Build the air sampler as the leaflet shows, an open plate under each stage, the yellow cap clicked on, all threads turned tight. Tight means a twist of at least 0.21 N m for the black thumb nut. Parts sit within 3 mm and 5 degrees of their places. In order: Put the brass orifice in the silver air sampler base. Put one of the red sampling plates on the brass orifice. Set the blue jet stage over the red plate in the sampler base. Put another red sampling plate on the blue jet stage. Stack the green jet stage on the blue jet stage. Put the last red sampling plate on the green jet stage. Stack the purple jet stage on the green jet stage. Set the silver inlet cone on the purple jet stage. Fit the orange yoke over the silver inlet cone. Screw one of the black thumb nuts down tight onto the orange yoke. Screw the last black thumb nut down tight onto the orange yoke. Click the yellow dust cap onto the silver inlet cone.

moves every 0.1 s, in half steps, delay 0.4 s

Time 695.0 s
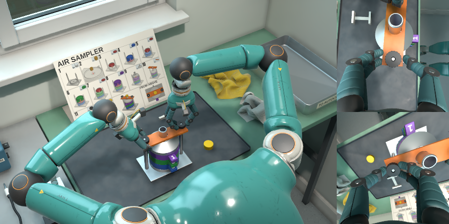C544 R512762506500600500400500501023t500479646i512519646m488519646e584708524 L481768489543587525550500414041t500529645i512472647m488471646e407735420

R497500501500622500500
R497498501500622500500e501482494
R499498502502624501500t500511496i500494499
R499498502502624501500
R499498502502616501500t500506498i500497499m500497499e500482493
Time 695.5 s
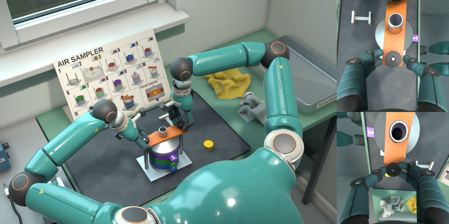C544 R511762506500600500457500590023t500479646i512519646m488519646e585704522 L481768489543587525550500414041t500529645i512472647m488471646e407735420

R499498502501606498500t500499500i500500499m500499500
R499498502500578500500t500498500i500501499m500501500
R499500502500538500500t500497500i500503500m500503500
Rt500496500i500504500m500504500
hold
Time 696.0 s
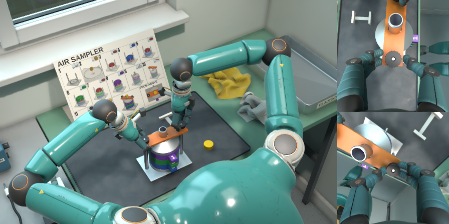C544 R511762506500600501567500574024t500478646i512520646m488519646e585699521 L481768489543587525550500414041t500529645i512472647m488471646e407735420

hold
R500500500500456500500i500502500m500502500e502502501
R500500500500410500500
R500500500500386500500
R500500500500382500500e501514505
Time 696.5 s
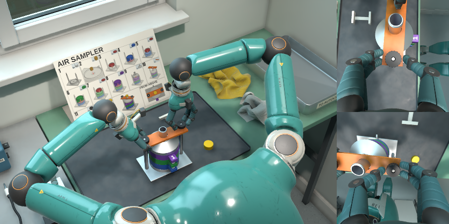C544 R511762506500600501579500562033t500474646i512523646m488524646e584699520 L481768489543587525550500414041t500529645i512472647m488471646e407735420

R500500500500378500500
R500500500498378499500
R500502500497378501500e501516505
R500502500499378502500
R500500500500378500500
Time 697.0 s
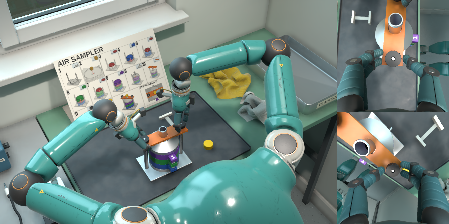C544 R511762506499600501493499600034t500474646i512525646m488525646e585702522 L481768489543587525550500414041t500529645i512472647m488471646e407735420

R500500500500378500500i500501501
R500500500500378500500e500514504
R500500500500378500500
R500500500500378500500
R500502500498378499500e495514504
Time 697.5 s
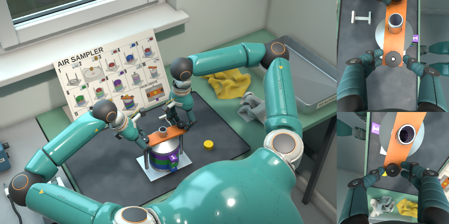C544 R511762506500600500412500547034t500474646i512525646m488525646e584707523 L481768489543587525550500414041t500529645i512472647m488471646e407735420

R500502500498378499500
R498500499500378500500
R499498502499378502500
R500500500500378500500e496512502
R500500500500378500500
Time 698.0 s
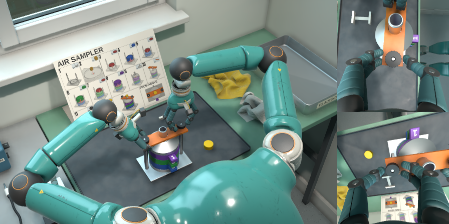C544 R511762506501600499419500441035t500474646i512526647m488525646e583711525 L481768489543587525550500414041t500529645i512472647m488471646e407735420

R500500500500378500500
R500502500500378500500e496514502
R500500500500378500500
R500500500500378500500
R498502499498380499500t500505500i500495500m500496500e496512502
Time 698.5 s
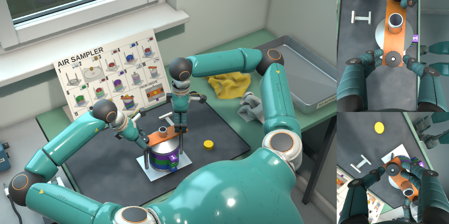C544 R511762506501600500529500404035t500474646i512526647m488525646e582716526 L481768489543587525550500414041t500529645i512472647m488471646e407735420

R498500499498390499500i500494500m500495500
R500500500500406500500t500505500
R500500500499442502500t500506500i500494500m500495500
R500500500t500501499i500499499m500495500
Rt500502499i500498499m500499500
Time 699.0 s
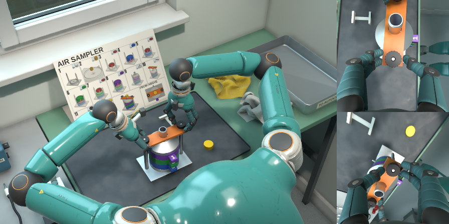C544 R511762506501600500596499472031t500475646i512524647m488524646e581719526 L481768489543587525550500414041t500529645i512472647m488471646e407735420

Rt500513495i500489496m500491497
R500500500500506500500t500525489i500480493m500483493
R500500500500538500500m500482493
R500500500501576498500t500524489i500481493m500482493
R500498500501600498500t500524489i500481493m500482493e504480498
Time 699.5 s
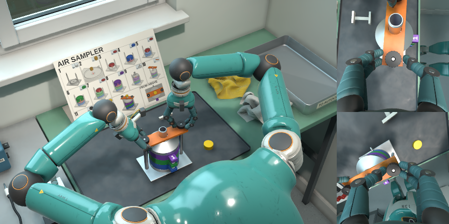C544 R511762506500600500600500506025t500478646i512521647m488520647e581720526 L481768489543587525550500414041t500529645i512472647m488471646e407735420

R500498500502606501500t500525488i500480492
R500498500502610501500t500527487i500479491m500480492
R501498498500612500500i500478491
R501498498500612500500t500530484i500476490m500477490e504486498
R501498498500612500500t500532483i500475489m500476489
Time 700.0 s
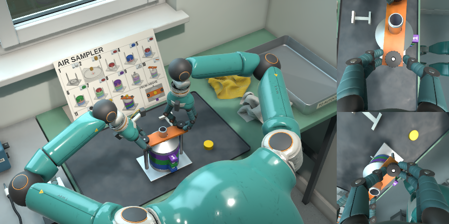C544 R511762507501600500588499452021t500480645i512519646m488519646e582717526 L481768489543587525550500414041t500529645i512472647m488471646e407735420

R499498497500612500500
R499498497500610500500e502484497
R499498497500610500500
R499498497500612500500
R499498497500612500500e503480495
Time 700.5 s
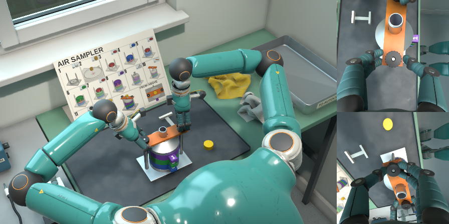C544 R511762507500600500504500400021t500480645i512518646m488518646e583715525 L481768489543587525550500414041t500529645i512472647m488471646e407735420

R498498496500612500500
R497498498500610500500
R497498498500610500500
R497498498500612500500e505480496
R497498498502608501500
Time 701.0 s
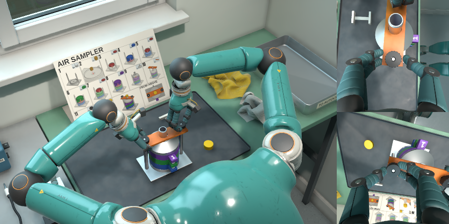C544 R512762507500600499417500444021t500480645i512518646m488518646e584710524 L481768489543587525550500414041t500529645i512472647m488471646e407735420

R497498498502594501500
R496498500500576500500
R496498500500562500500
R496498500500552500500
R497498501500546500500
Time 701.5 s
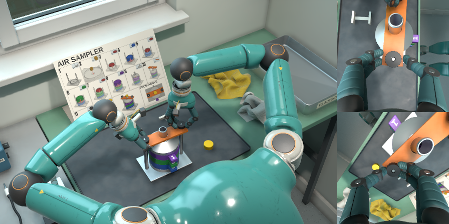C544 R512762506500600500411500546021t500480645i512518646m488518646e585707523 L481768489543587525550500414041t500529645i512472647m488471646e407735420

R497498501500546500500e502488497
R497498501502548501500
R497498501502544501500
R497498501500534500500
R496498502500524500500
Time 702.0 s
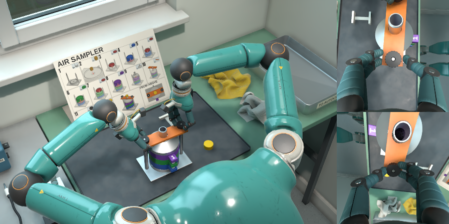C544 R512762506500600499443500582021t500480645i512518646m488518646e585705523 L481768489543587525550500414041t500529645i512472647m488471646e407735420

R496498502500518500500
R496498502500516500500
R500500500500496500500
hold
hold
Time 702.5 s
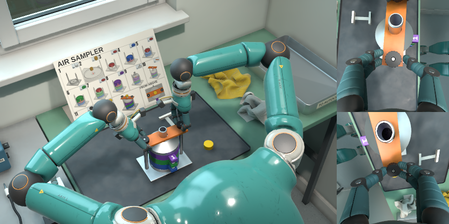C544 R512762506500600500466500594021t500480645i512518646m488518646e585704522 L481768489543587525550500414041t500529645i512472647m488471646e407735420

hold
hold
R500500500500506500500
R500500500500510500500
R500500500500508500500
hold
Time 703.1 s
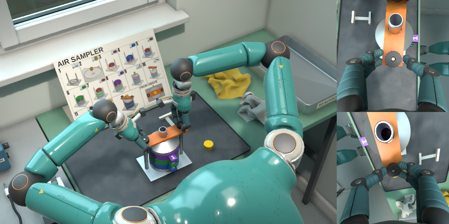C544 R512762506500600500465500594021t500480645i512518646m488518646e585704522 L481768489543587525550500414041t500529645i512472647m488471646e407735420

hold
R500498500t500517493i500487496m500487496 Lt500494499i500503500m500504500
Rt500499500i500499500m500499500 Lt500500501i500501500m500501500
Rt500498500i500501500m500501500 Lt500502500i500499500m500499500
R500498500t500497500i500502500m500502500 L500496500t500503500i500497500m500497500
R500498500t500497500i500504500m500503500 L500478500t500503500i500496500m500496500
R500494500 L500456500500498500500t500506500i500492500m500493500
R502478501m500502500 L501436498500486500500i500494500m500495500
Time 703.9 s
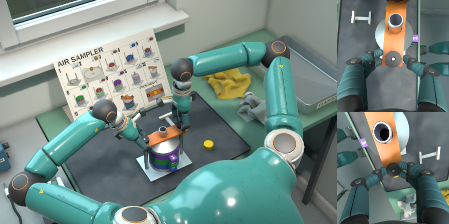C544 R512762506499600500469500595024t500479645i512519647m488519646e585704522 L480768489543587525550500414043t500531646i512471647m488470647e407735420

R508462502500502500500t500497500i500504500m500504500 L499430497499474502500
R525472508506508506500t500494500i500507500m500507500 L483438497498468503500
R546498516512516512500t500494500i500507500m500507500 L465456496498466503500
R561532522513522513500 L450476494497464501500
R569558525510524511500 L440494492497464501500
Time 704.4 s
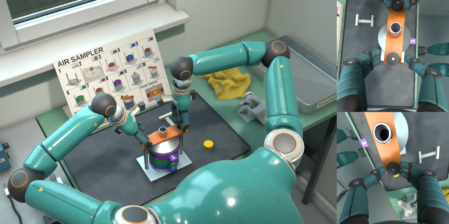C544 R512759506500600500470500595031t500475645i512523647m488523647e586702522 L480758489541587528556500417056t500537646i512464647m488464647e408727420

R571570526498524499500t500499500 L428506492497464501500
R567574528487522490500e555524491 L422510491496464502500
R554582523486518489500e528526496 L419512491496464502500
R539588516489514491500e515530502 L419514491496466502500
R523584509494508494500 L421514492497466501500
